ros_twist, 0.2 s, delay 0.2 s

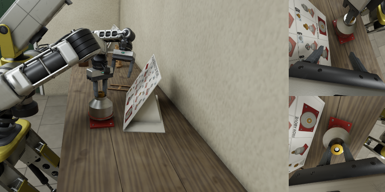R 306 162 141, 0 0 -100, -77 -64 0, 35. L 394 301 190, -16 -45 -88, -94 35 -1, 83. Base. Camera 423 -793 561, 8 91 -41, 100 -6 6

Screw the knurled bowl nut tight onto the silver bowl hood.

right_twist: {linear: {x: 0.000, y: 0.000, z: 0.000}, angular: {x: 0.00, y: 0.00, z: -1.14}}
right_gripper: {position: 0.024}
left_twist: {linear: {x: 0.000, y: 0.000, z: 0.000}, angular: {x: 0.00, y: 0.00, z: 0.00}}
left_gripper: {position: 0.083}
cmd_vel: {linear: {x: 0.000, y: 0.000}, angular: {z: 0.00}}
